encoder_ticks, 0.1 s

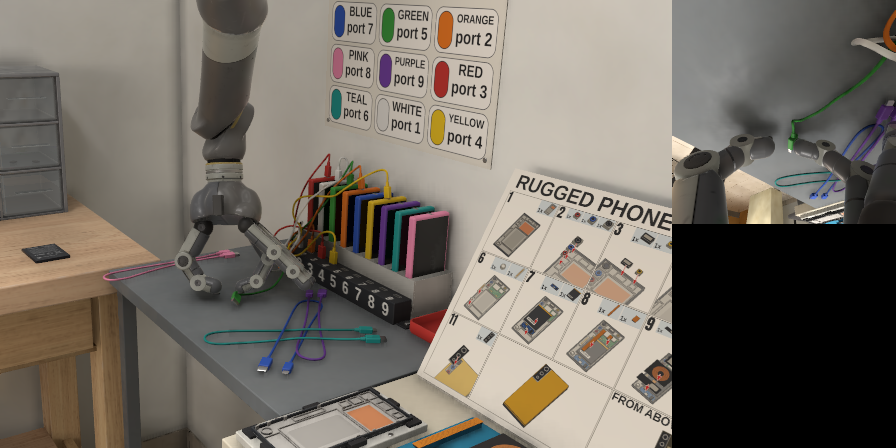R joints 33 80 49 89 127 -80 -52, 583 -52 17, -20 -23 -95, 53 -84 9, 21, tips 0 -23 158, 30 125 157, 0 21 160, -30 125 157. Torso joints 917. Base. Camera -263 -810 473, 80 53 -29, 56 -83 4
2426,2954,2603,3060,3488,1141,1459,21,0,-23,158,30,125,157,0,21,160,-30,125,157,917,0,0,2048

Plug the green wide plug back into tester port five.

2422,2954,2602,3062,3487,1144,1463,21,0,-23,158,30,124,156,0,21,160,-30,125,157,917,0,0,2048
